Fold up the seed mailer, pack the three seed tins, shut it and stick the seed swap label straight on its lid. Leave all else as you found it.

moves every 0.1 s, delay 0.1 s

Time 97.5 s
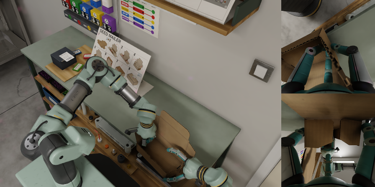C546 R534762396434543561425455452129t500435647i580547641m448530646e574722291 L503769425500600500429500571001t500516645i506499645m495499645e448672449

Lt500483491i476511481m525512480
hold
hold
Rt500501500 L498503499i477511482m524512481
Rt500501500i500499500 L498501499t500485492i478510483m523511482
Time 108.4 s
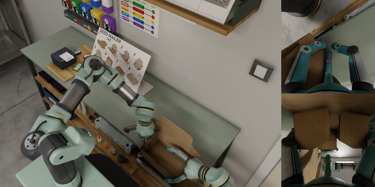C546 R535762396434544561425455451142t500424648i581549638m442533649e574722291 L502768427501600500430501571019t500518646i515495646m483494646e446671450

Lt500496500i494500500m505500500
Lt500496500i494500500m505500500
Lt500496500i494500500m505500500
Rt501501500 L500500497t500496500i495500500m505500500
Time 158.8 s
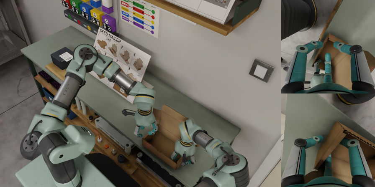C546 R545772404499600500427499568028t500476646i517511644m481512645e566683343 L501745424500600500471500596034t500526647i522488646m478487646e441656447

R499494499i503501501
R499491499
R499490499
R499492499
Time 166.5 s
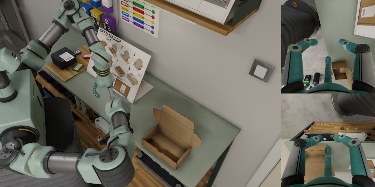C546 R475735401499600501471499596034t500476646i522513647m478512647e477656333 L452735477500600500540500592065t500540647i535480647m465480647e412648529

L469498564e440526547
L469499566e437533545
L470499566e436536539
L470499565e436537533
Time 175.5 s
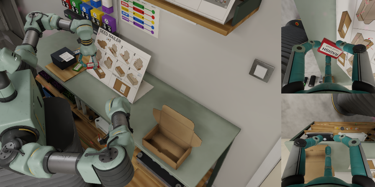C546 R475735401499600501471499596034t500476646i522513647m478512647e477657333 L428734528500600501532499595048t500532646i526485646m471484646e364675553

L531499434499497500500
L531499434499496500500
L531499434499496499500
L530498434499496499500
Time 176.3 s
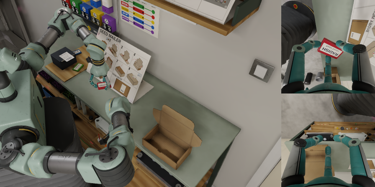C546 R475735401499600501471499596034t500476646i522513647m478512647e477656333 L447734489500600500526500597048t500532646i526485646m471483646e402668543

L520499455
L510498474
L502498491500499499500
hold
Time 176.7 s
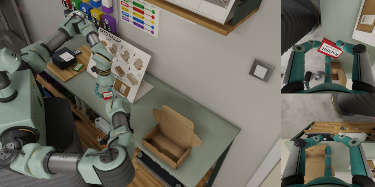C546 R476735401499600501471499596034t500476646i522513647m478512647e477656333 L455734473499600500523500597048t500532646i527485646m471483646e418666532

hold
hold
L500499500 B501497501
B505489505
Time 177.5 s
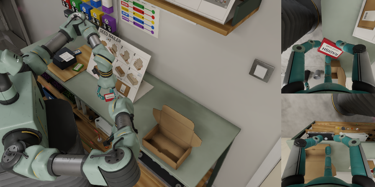C546 R480734398500600500468500595034t500476646i522513647m478512647e485657329 L458734470501600499520500598048t500532646i527485646m471483646e422666527

B528441526
B529438528
B529439528
B528443526
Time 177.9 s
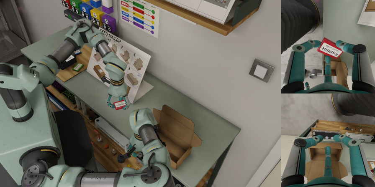C546 R499735386499600501462499592034t500476646i522513647m478512647e507657319 L472734456500600500514500599048t500532646i527485646m472483646e430667512

B524450522
B520459518
B514470514
B508482508
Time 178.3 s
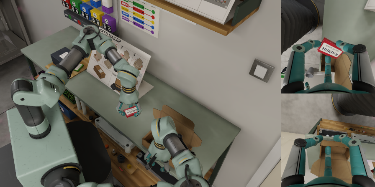C546 R516735377499600501456499590034t500476646i522513647m478512647e528656311 L485734445500600500507500600048t500532646i527485646m472483646e438666499

Li493503498m511509496
hold
hold
hold
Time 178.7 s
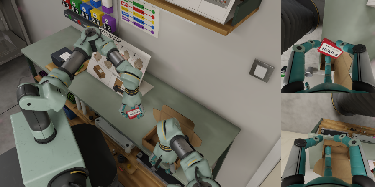C546 R519735376499600501454499589034t500476646i522513647m478512647e533656310 L486734444500600500506500600048t500532646i527485646m471483646e440666496

hold
hold
hold
hold
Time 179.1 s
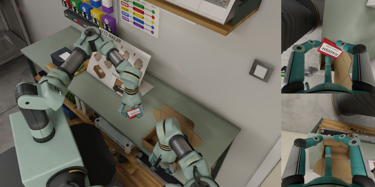C546 R519735376499600501454499589034t500476646i522513647m478512647e533656310 L487734444500600500506500600048t500532646i527485646m471483646e440666496

hold
hold
hold
hold
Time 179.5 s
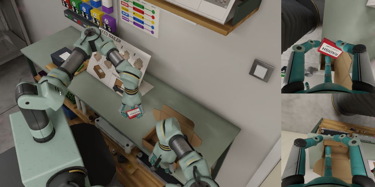C546 R519735376499600501454499589034t500476646i522513647m478512647e533656310 L486734444500600500506500600048t500532646i527485646m471483646e440666496

L514502488500497500500
L529506477500494500500
L543509466500491500500
L548510462500491500500i494504498m510510496
L549510462500490500500
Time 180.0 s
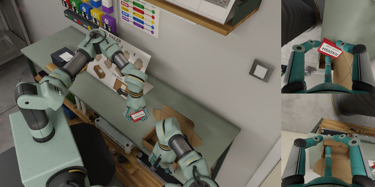C546 R519735376499600501454499589034t500476646i522513647m478512647e533656310 L495736437500600500499500600048t500532646i527485646m471483646e453668489

L548510462500490499500
L548509463500490499500
L548511464500490499500
L547516468500490499500
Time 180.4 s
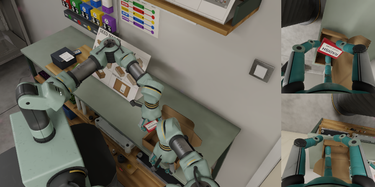C546 R519735376499600501454499589034t500476646i522513647m478512647e533656310 L511740425499600500488500599048t500532646i527485646m471483646e467672476

L544524475500490499500
L536535488500491499500
L527545501500491499500
L516553509500490499500
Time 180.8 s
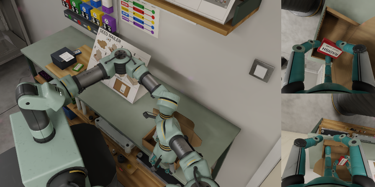C546 R519735376499600501454499589034t500476646i522513647m478512647e533656310 L526748418499600500478500598048t500532646i527485646m471483646e476679466

L509556511500491499500
L504548507500493499500
L502537504
L501527502
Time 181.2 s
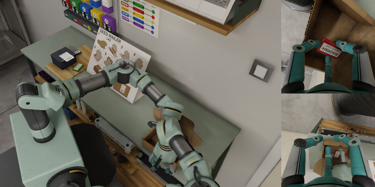C546 R519735376499600501454499589034t500476646i522513647m478512647e533656310 L529765421500600500469500595048t500532646i527485646m471483646e477691465

L499521501
L499514501
L499507501t500493498i496503499m508507497
Lt500498499i498501499m503503499
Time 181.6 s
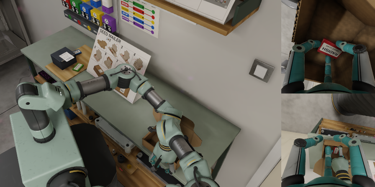C546 R519735376499600501454499589034t500476646i522513647m478512647e533656310 L530772421500600500468500595048t500533646i527485646m471483646e477695464

Lt500501500i501500500m499500500
Lt500502500i502499500m498499500
Lt500503500i503498500m497498500
Lt500504500i504497500m496498500
Lt500506501i507495501m494497501
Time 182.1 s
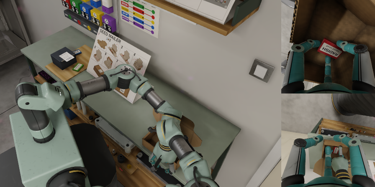C546 R519735376499600501454499589034t500476646i522513647m478512647e533656310 L530772421500600500468500595053t500535646i529484645m470482646e477695464

Lt500507501i508495501m493497501
Lt500507501i508495502m493497501
Lt500506500m494497501
L498500500t500504500i506496501
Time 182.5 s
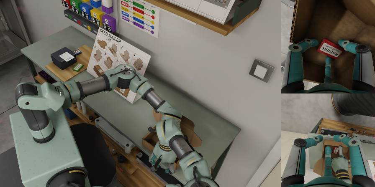C546 R519735376499600501454499589034t500476646i522513647m478512647e533656310 L530772421501600500468500595063t500541647i533481646m465480646e477695464

L497495500t500501500i506496501
L497487500t500498500
L497474499t500497500i504497501
L496461497i499500500m502501500
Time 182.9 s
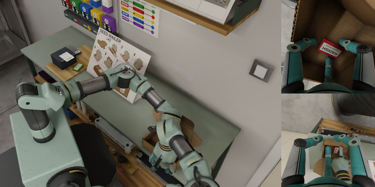C546 R519735376499600501454499589034t500476646i522513647m478512647e533656310 L530770421500600500468500595071t500541647i539477647m462478647e477693465

L495453496i497502500m503502500
R498498500500499500500t500495501i504502500m496502500 L493450496500499500500t500499500i498502500m502501500
R499499500500492500500t500487501i511506500m489506500 L490447500500495501500t500495499i494504499m506503499
R499499500500484500500t500479500i518510500m482510500 L484445505500490501500t500501500i499501500m501500500
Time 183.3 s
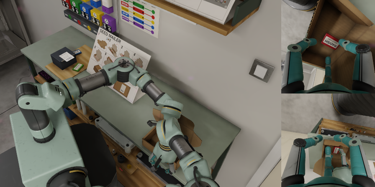C546 R519735376499600501454499589038t500473647i524514647m476513647e533656310 L528757420501600500468500595066t500540647i537479647m464479647e476686466

R499499500500478500500t500475500i522513500m478513500 L470453515500486500500t500502500
R499499500500475500500 L455465524500485500500
R499498500500474500500 L444477531499484500500
R499498501500474500500 L439482534499484500500
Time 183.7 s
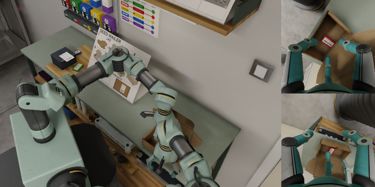C546 R519735376499600501435499576089t500447647i545526647m455526647e532656310 L519743425500600500455500589065t500541646i535480647m465480647e471676472

R499498501500474499500 L439484534499484500500
R499499500499474499500 L438485534500484501500e451491541
R499499499499474499500 L438485533500484501500
R499499499500474500500 L441485531500484501500
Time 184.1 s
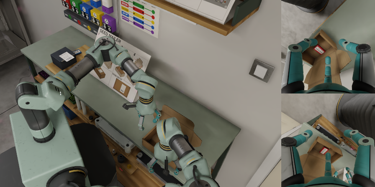C546 R520735376499600500416499554093t500445647i547527647m453527647e532655310 L500738436501600500440501580065t500541646i535480647m465480647e456673487

R500499499500474500500 L457489522
R500499500500474500500
R500499500500474500500 L491497504500498501500
R500499499500475500500e499496503
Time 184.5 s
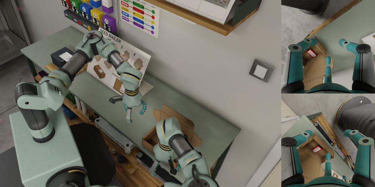C546 R520735376500600500403500524093t500445647i547527647m453527647e532655310 L487735443501600500431501572065t500541646i535480647m465480647e442671496

R500499499500475500500
R500499499500474500500
R499499499500474500500
R500499499500474500500
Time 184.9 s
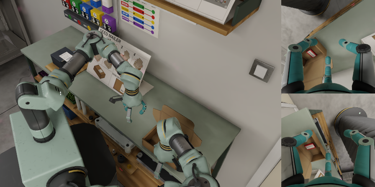C546 R520735376499600500400499496093t500445647i547527647m453527647e532653310 L487735443500600500430500572065t500541646i535480647m465480647e442671497

R500499499500474500500
R500499499500474500500
R500499499500474500500
R499499499500475500500
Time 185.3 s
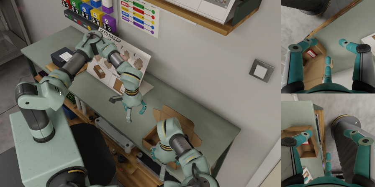C546 R520735376500600500406500467093t500445647i547527647m453527647e531653310 L487735443500600500430500572065t500541646i535480647m465480647e442671497

R499499499500475500500
R499499499500475500500
R500499499500474500500
R500498499500474500500
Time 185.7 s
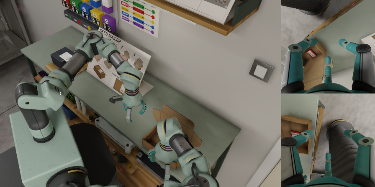C546 R520735376500600500416500445093t500445647i547527647m453527647e531653310 L487735443500600500430500572065t500541646i535480647m465480647e442671497

R500498500500474500500e499497502
R499498500500474500500
R499499500500474500500
R500499499500474500500
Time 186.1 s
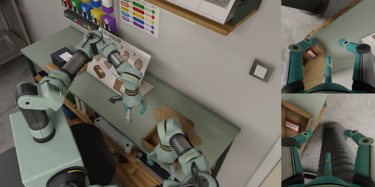C546 R520735376500600500438500421093t500445647i547527647m453527647e531652311 L487735443500600500430500572065t500541646i535480647m465480647e442671497

R500499499500474500500
R500499499500476500500
R499499499500482500500
hold
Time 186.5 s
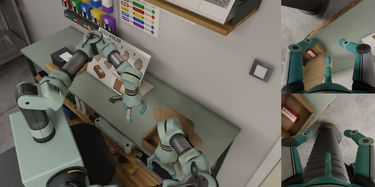C546 R521735376500600500459500409093t500445647i547527647m453527647e531651311 L487735443500600500430500572065t500541646i535480647m465480647e442671497

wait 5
L499499500
L498500500
hold
hold
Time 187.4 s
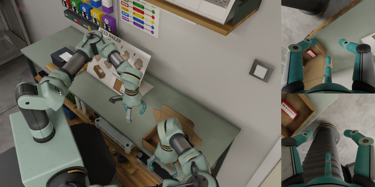C546 R521735376500600500465500406093t500445647i547527647m453527647e531651311 L487735443500600500430500572065t500541646i535480647m465480647e442671497

L499499500
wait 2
B500502501
B499506502
B498514505
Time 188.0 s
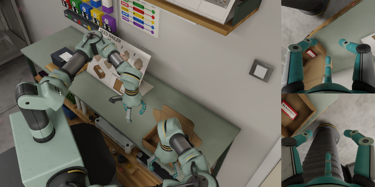C546 R521735376500600500465500406093t500445647i547527647m453527647e531651311 L487735443500600500430500572065t500541646i535480647m465480647e441672497

B496522507
B494530510
B493537513
B492544516
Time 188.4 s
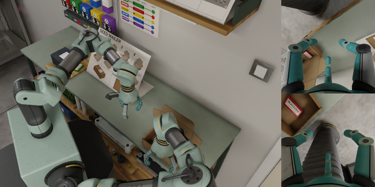C546 R515735386500600500467500406093t500445647i547527647m453527647e525651324 L479735452500600500429500570065t500541646i535480647m465480647e430672507

B491550517
B489555519
B488560521
B487565523
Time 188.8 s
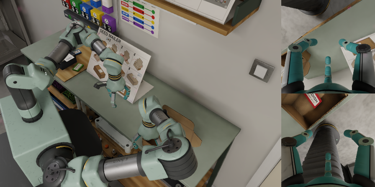C546 R503735404500600500471500404093t500445647i547527647m453527647e517651340 L465735469500600500426500567065t500541646i535480647m465480647e416671520

B487569524
B486572525
B486574526
B485575526
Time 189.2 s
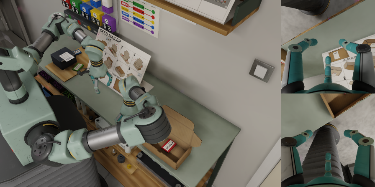C546 R480735435500600500478500402093t500445647i547527647m453527647e496651376 L437735497500600500421500561065t500541646i535480647m465480647e381671547

B485575526
B485575526
B486574526
B486572525
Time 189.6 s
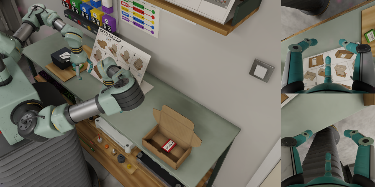C546 R458735460500600500484500401093t500445647i547527647m453527647e481651398 L412735519500600500417500556065t500541646i535480647m465480647e357671563

B487569524
R500499499 B487565523
B488561521
B489556520
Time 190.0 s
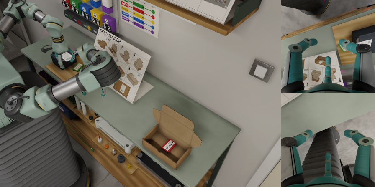C546 R434735486500600500491500400093t500445647i547527647m453527647e461651425 L383735541500600499414500550065t500541646i535480647m465480647e326672581

B491551518
B492544516
B493537512
B494530510
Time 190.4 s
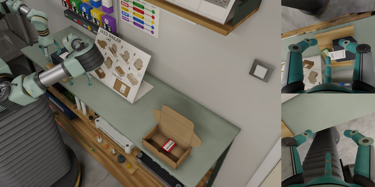C546 R415735503500600500496500400093t500445647i547527647m453527647e445651445 L361735556500600499411501546065t500541646i535480647m465480647e302671593

B496523508
B497515506
B499508503
hold
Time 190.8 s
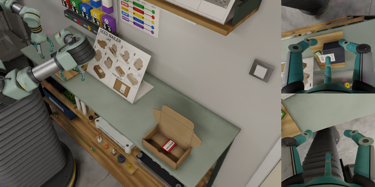C546 R405735512500600500499500400093t500445647i547527647m453527647e437651454 L350735563500600499410501544065t500541646i535480647m465480647e290671598

hold
hold
hold
hold
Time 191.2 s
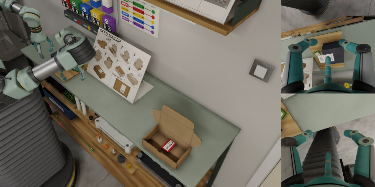C546 R405735512500600500499500400093t500445647i547527647m453527647e437651454 L350735563500600500410500544065t500541646i535480647m465480647e289672598

hold
hold
hold
L512498517
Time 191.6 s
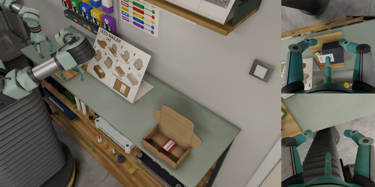C546 R405735512500600500499500400093t500445647i547527647m453527647e437651454 L350735563500600500410500544065t500541646i535480647m465480647e289672598

L524498535
L535497551
L538497556
L539497557
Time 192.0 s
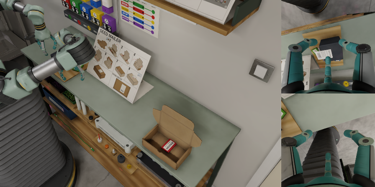C546 R405735512500600500499500400093t500445647i547527647m453527647e437651454 L356735571500600499410500544065t500541646i535480647m465480647e291671598

L539497557
L539497557
L539498556
L538505554
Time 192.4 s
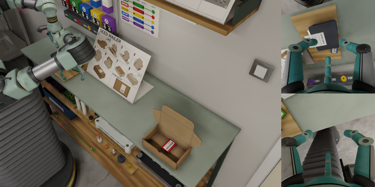C546 R405735512500600500499500400093t500445647i547527647m453527647e437651454 L370734592500600499410500544065t500541646i535480647m465480647e301671595

L537515551
L533531543
L528542534
L518536520502500500500
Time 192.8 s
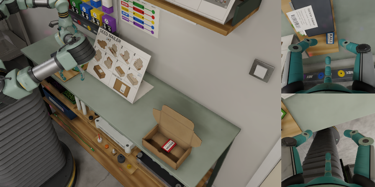C546 R405735512500600500499500400093t500445647i547527647m453527647e437651454 L382740608500600499410500544065t500541646i535480647m465480647e315677591

L509522509
L502507502
hold
hold
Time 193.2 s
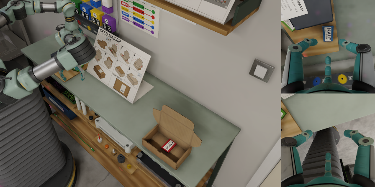C546 R405735512500600500499500400093t500445647i547527647m453527647e437651454 L386747612499600500410499544065t500541646i535480647m465480647e319680590

hold
R494499521 L499516499500499499500
R489498543 L499532499
R483497562 L498548499500498500500
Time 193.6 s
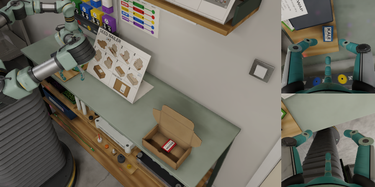C546 R405735514500600500499500400093t500445647i547527647m453527647e435651459 L386749612500600500410500543065t500541646i535480647m465480647e319683590

R481497570 L497550500
R481497570 L497543500
R481497569 L498531499
R481497568 L499523498
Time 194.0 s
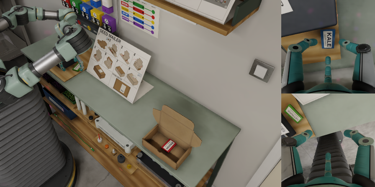C546 R399734536500600499499499400093t500445647i547527647m453527647e427653479 L385765613500600500409500542065t500541646i535480647m465480647e320692590

R482498568 L499518497
R485505567 L499512498
R491514564 Lt500496501i496502500m504503500
R501531552 L499501499t500489501i490506500m510506500
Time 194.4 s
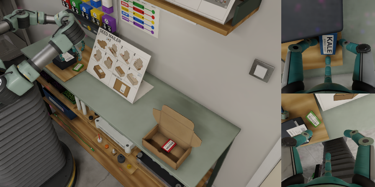C546 R395734555500600499499499400093t500445647i547527647m453527647e419656492 L385771612500600500409500542065t500541646i535480647m465480647e320695589

R511542539 Lt500497499i495503499m505503499
R512537522 Lt500493498i489506497m510506497
R509522510 L499499499t500491497i486508496m512507496
L499492499i488507497
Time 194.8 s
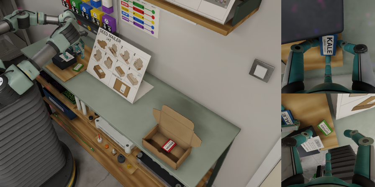C546 R396745570499600499499499400093t500445647i547527647m453527647e411667504 L385771612500600500409500542051t500535646i530483646m472484646e320695589

L499483498t500491498
L499466498i491508497m507503498
R500499498501500500500 L499451498
L499440498
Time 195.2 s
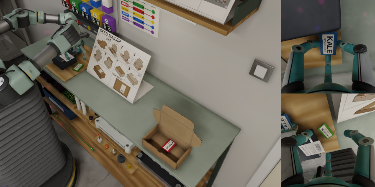C546 R397747571500600499499499400093t500445647i547527647m453527647e411668505 L385766613500600500409500542047t500533646i528483646m475486645e319690590

L499439498
L499455498
L499474498
hold
